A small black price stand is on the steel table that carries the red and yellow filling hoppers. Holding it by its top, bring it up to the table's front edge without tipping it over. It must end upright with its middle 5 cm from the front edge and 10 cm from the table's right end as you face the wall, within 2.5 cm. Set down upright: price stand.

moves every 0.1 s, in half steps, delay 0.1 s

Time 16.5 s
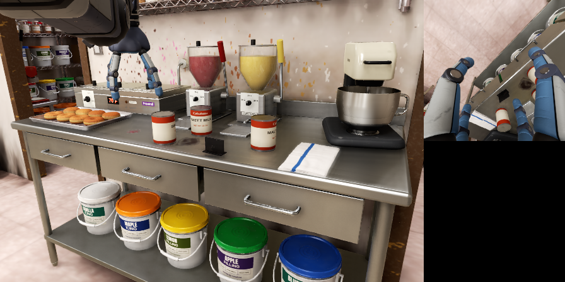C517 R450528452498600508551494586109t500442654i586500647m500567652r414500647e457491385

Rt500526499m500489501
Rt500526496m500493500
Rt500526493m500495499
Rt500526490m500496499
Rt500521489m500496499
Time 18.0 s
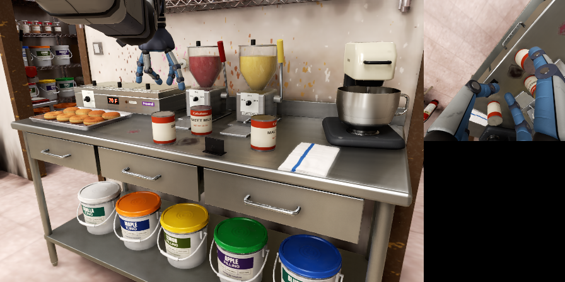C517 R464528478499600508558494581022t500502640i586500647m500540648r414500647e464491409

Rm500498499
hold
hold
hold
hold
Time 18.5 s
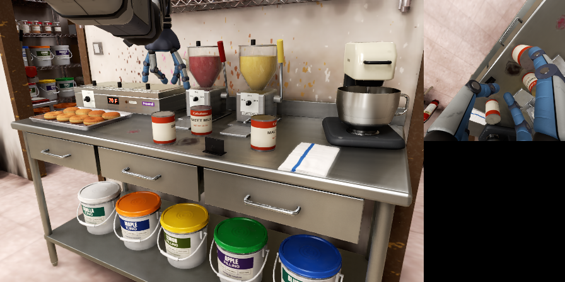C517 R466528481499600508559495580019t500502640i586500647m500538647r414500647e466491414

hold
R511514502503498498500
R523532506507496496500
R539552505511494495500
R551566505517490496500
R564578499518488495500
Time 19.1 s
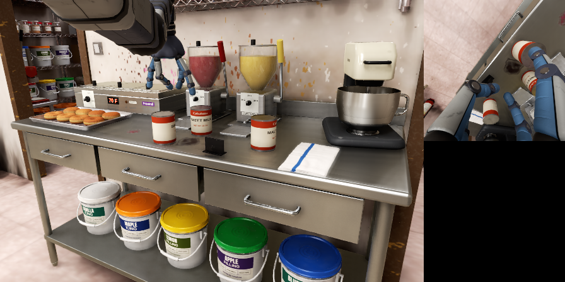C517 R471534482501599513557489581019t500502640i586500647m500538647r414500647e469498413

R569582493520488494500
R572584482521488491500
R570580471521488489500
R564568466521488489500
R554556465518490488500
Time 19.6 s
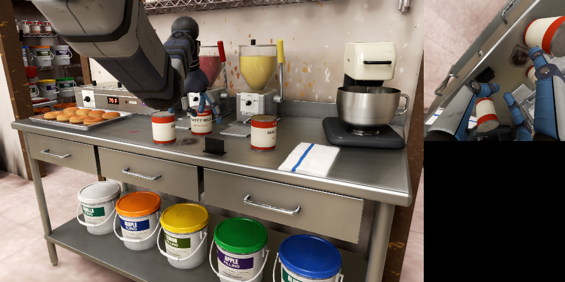C517 R489556480505595531546471584019t500502640i586500647m500538647r414500647e477524400

R538540470512494490500
R524524478507496493500
R512510490
R505504497
hold
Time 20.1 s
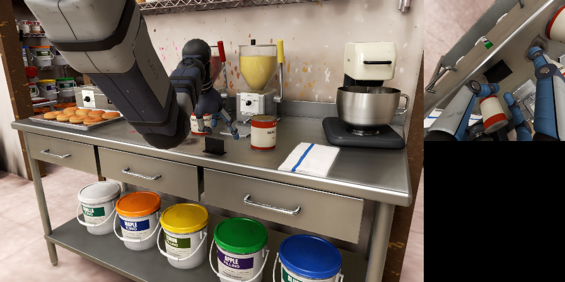C517 R498565473509591541539459583019t500502640i586500647m500538647r414500647e480538389

R500500500500500500500
hold
hold
R501512504
R503526512
R505540518
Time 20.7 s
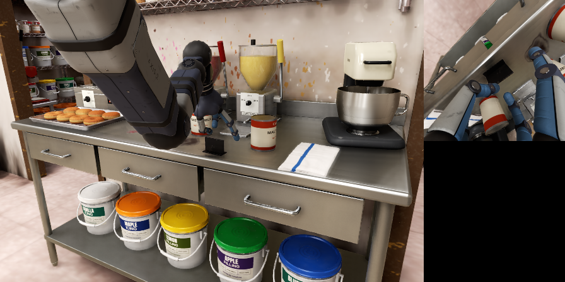C517 R499567474509591541539459583019t500502640i586500647m500538647r414500647e480538389

R505544523
R503540519
R504530517
R503522515
R503516512
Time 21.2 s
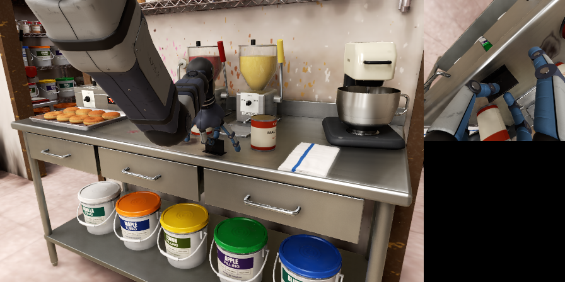C517 R500577479509591541539459583019t500502640i586500647m500538647r414500647e480537390

R501510509
hold
R500500500
hold
hold
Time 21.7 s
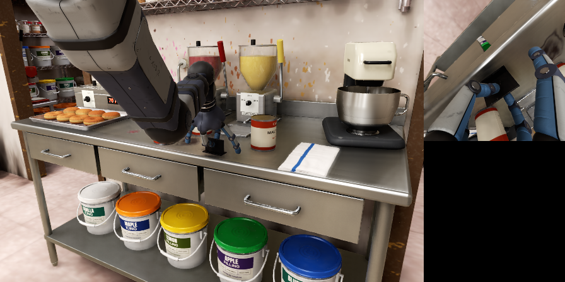C517 R500578480509591541539459583019t500502640i586500647m500538647r414500647e480536391

Rm500491500
Rm500494502
Rm500494502
Rm500493501
Rm500493501
Rm500493501
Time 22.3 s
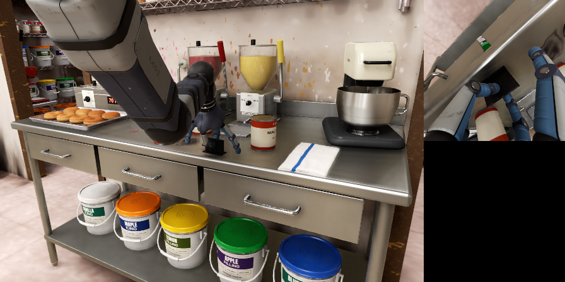C517 R500578480509591541539459583012t500502640i586500647m500530649r414500647e480536391

Rm500493501
Rm500493500
Rm500491499
Rm500490498
Rm500490497
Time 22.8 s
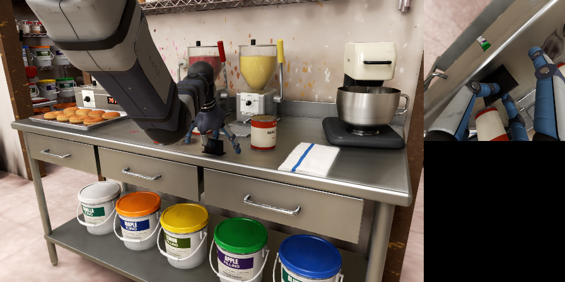C517 R500578480509591541539459583001t500503640i586500647m500520650r414500647e480536391

Rm500489497
R500498500m500489496
R502486499
R505474497500502500500t500501500
R516464492500504500500
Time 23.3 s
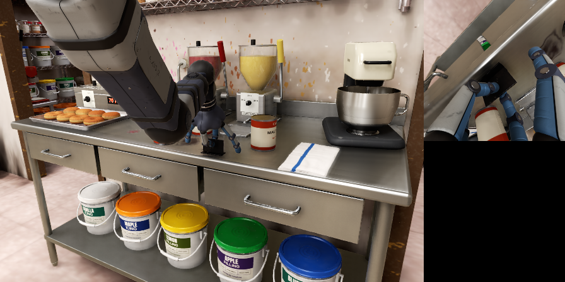C517 R500577480509591541539459583000t500501641i586500647m500514649r414500647e480535391

R527464487500506500500t500502500
R529474486500506500500
R526486488500504500500
R515494493
R505498497500502500500
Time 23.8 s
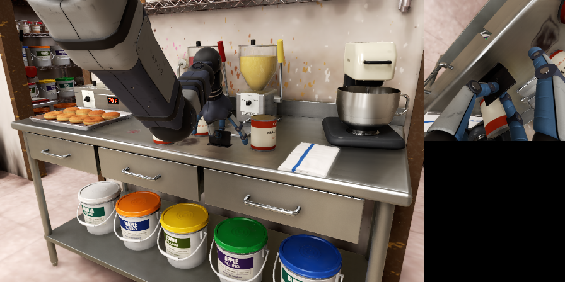C517 R506570477511591541542459581000t500501642i586500647m500514650r414500647e483535391

R500500500
hold
R502500499
R515500493500502500500
R529500486500506500500
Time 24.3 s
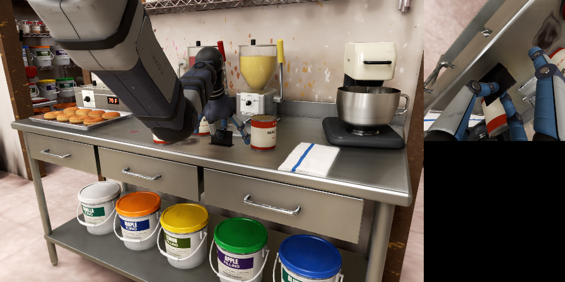C517 R507569477511591541543459580000t500501642i586500647m500514650r414500647e483535391

R547500474500510500500
R564500466500514500500
R580500458500518500500
R589498454500520500500
R592498450499520498500
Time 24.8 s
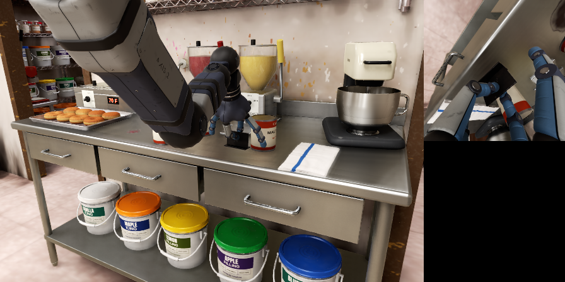C517 R521569470515591539551459575000t500501642i586500647m500514650r414500647e489537387

R592498450499520498500
R593498449500520500500
R593498452500520500500
R593498452500520500500
R593498452500520500500
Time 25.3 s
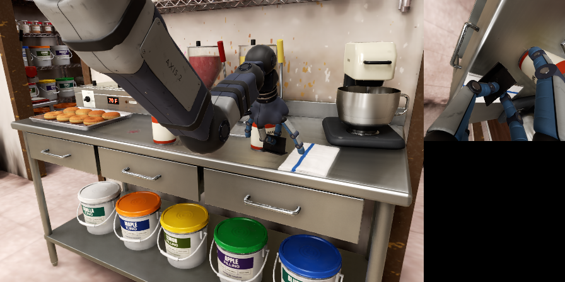C517 R546569456522591536564459565000t500501642i586500647m500514650r414500647e499537381

R592498450500520500500
R594496451499520498500
R594498451499520498500
R594500451500520500500
R592500450500518500500
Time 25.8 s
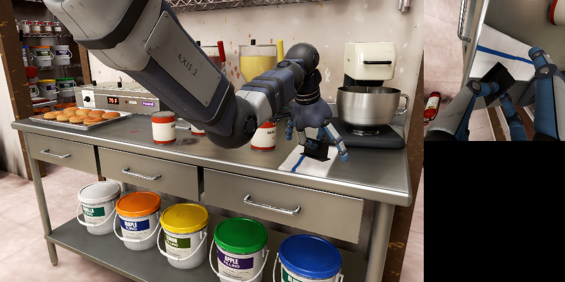C517 R571568443529591531575459552000t500501642i586500647m500514650r414500647e510533377

R590502451500518500500
R581510457502516499500
R569518463502512499500
R543526474499508498500
R520528487
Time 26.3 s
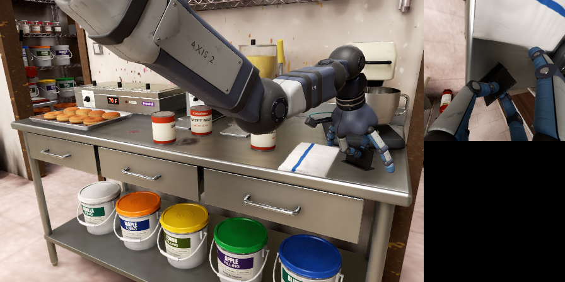C517 R593571431533591526582459540000t500501642i586500647m500514650r414500647e522526373

R505526497
R505522497
hold
R498504501
hold
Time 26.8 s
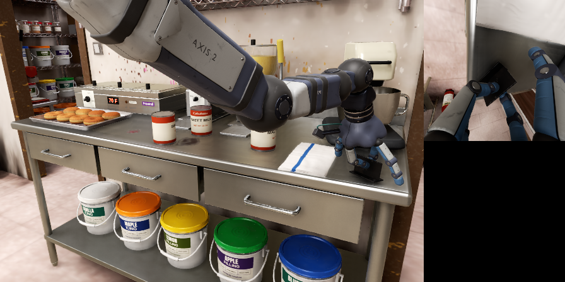C517 R596577429534591525582458539000t500501642i586500647m500514650r414500647e522526373

hold
Rt500484503i470500504m500507497r530500504
R500500500501500502500t500449503i453500500m500530495r547500500
Rt500447501i463500498m500536493r537500498
Rt500469500i486500496m500528498r514500496
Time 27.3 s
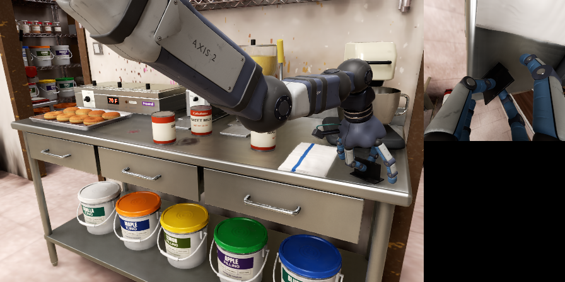C517 R596577429534591526582459539024t500481646i560500650m500521647r440500650e522526373

Rt500490500i503500498m500515501r497500498
Rt500497502i509500500m500509503r491500500
Rt500494501i511500500m500508502r489500500
R500496500t500491501i512500500m500509501r488500500
R499484498t500490500i512500500m500511500r488500500
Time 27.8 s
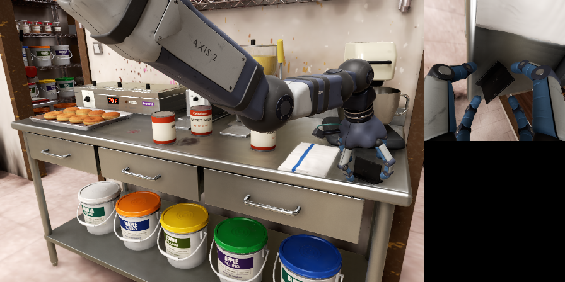C517 R596577429533591526583459538090t500447646i552500647m500553647r448500647e523526373

R496468498t500489500i512500500m500512500r488500500
R491448494t500489500i511500500m500512500r489500500
R483434489t500489500i511500500m500511500r489500500
R475432480t500489500i511500500m500511500r489500500
R469438477i511500499m500511499r489500499
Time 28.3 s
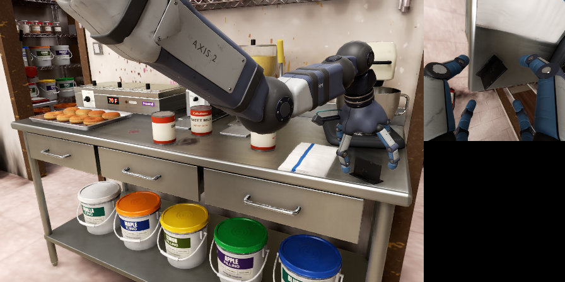C517 R595566428534591526582458538124t500430647i569500647m500570647r431500647e522526372

R471456478t500491500i511500499m500511499r489500499
R481472481t500493501i510500500m500509500r490500500
R489488490i506500500r494500500
Rt500496499
Rt500498499
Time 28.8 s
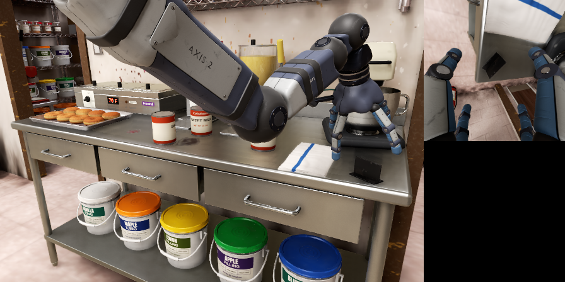C517 R588555423534591526582458538150t500416647i586500646m500586647r414500646e520529371

hold
hold
hold
hold
hold
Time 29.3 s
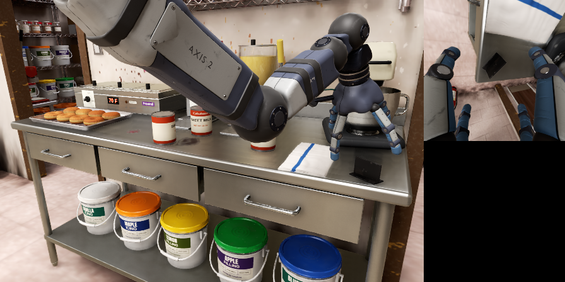C517 R588555423533591526583459538150t500414646i586500647m500586647r414500647e520529371

hold
hold
hold
hold
hold
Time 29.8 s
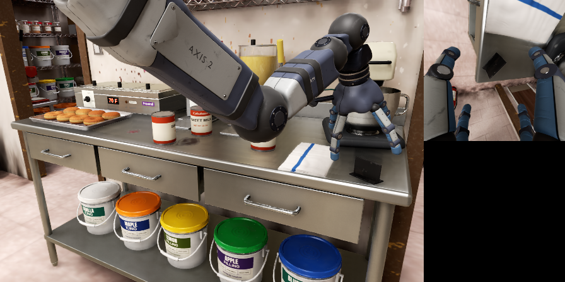C517 R588555423533591526583459538150t500414646i586500647m500586647r414500647e520529371

done
